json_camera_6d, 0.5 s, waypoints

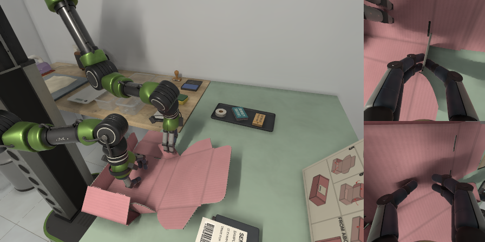R -151 187 699, 27 45 85, 24 -89 39, 28, tips 0 -23 145, 12 23 146, -12 22 147. L -41 108 745, -3 93 35, 29 -33 90, 0, tips 0 8 145, 12 -6 146, -12 -8 147. Base. Camera 588, -4 -80 -59
{"right": {"position": [-0.151, 0.187, 0.699], "rotation": [-0.933, -0.102, 0.346, 0.242, -0.888, 0.390], "gripper": 0.028, "thumb": [0.000, -0.023, 0.145], "index": [0.012, 0.023, 0.146], "middle": [-0.012, 0.022, 0.147]}, "left": {"position": [-0.041, 0.108, 0.745], "rotation": [-0.956, -0.133, 0.261, 0.291, -0.329, 0.899], "gripper": 0.000, "thumb": [0.000, 0.008, 0.145], "index": [0.012, -0.006, 0.146], "middle": [-0.012, -0.008, 0.147]}, "base": [0.000, 0.000, 0.000]}

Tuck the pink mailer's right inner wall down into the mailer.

{"right": {"position": [-0.152, 0.192, 0.702], "rotation": [-0.933, -0.103, 0.346, 0.241, -0.890, 0.387], "gripper": 0.046, "thumb": [0.000, -0.041, 0.149], "index": [0.012, 0.022, 0.146], "middle": [-0.012, 0.022, 0.146]}, "left": {"position": [-0.073, 0.102, 0.753], "rotation": [-0.912, 0.073, 0.404, 0.359, -0.332, 0.872], "gripper": 0.000, "thumb": [0.000, -0.019, 0.128], "index": [0.012, 0.014, 0.135], "middle": [-0.012, 0.016, 0.133]}, "base": [0.000, 0.000, 0.000]}
